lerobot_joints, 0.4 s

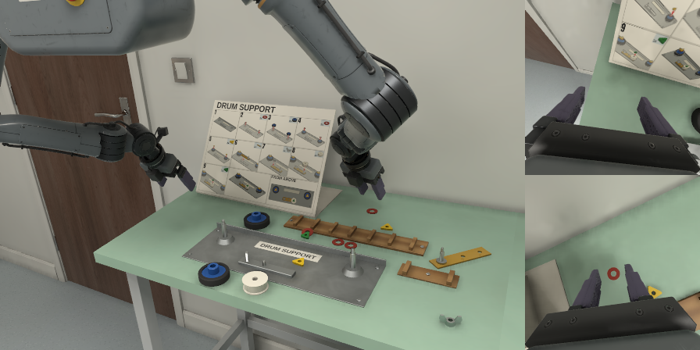R joints 13 38 -43 79 -12 -48 -103, 518 -335 63, 49 -16 -86, -32 -95 0, 44. L joints -18 27 -34 105 18 -47 -152, 370 200 82, 56 0 -83, 0 -100 0, 94. Torso joints 688. Base. Camera -599 -604 608, 81 43 -39, 44 -89 -8
{"right_j1.pos": 13.2, "right_j2.pos": 37.8, "right_j3.pos": -42.8, "right_j4.pos": 79.3, "right_j5.pos": -11.8, "right_j6.pos": -47.5, "right_j7.pos": -103.0, "right_grip.pos": 47, "left_j1.pos": -17.9, "left_j2.pos": 27.2, "left_j3.pos": -33.8, "left_j4.pos": 104.7, "left_j5.pos": 17.5, "left_j6.pos": -47.2, "left_j7.pos": -152.3, "left_grip.pos": 100, "t1.pos": 687.8, "forward.pos": 0.0, "left.pos": 0.0, "turn_left.pos": 0.0}

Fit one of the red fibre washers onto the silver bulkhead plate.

{"right_j1.pos": 16.0, "right_j2.pos": 34.0, "right_j3.pos": -46.0, "right_j4.pos": 69.6, "right_j5.pos": -8.5, "right_j6.pos": -42.3, "right_j7.pos": -105.2, "right_grip.pos": 47, "left_j1.pos": -17.9, "left_j2.pos": 27.2, "left_j3.pos": -33.8, "left_j4.pos": 104.6, "left_j5.pos": 17.5, "left_j6.pos": -47.1, "left_j7.pos": -152.3, "left_grip.pos": 100, "t1.pos": 687.8, "forward.pos": 0.0, "left.pos": 0.0, "turn_left.pos": 0.0}
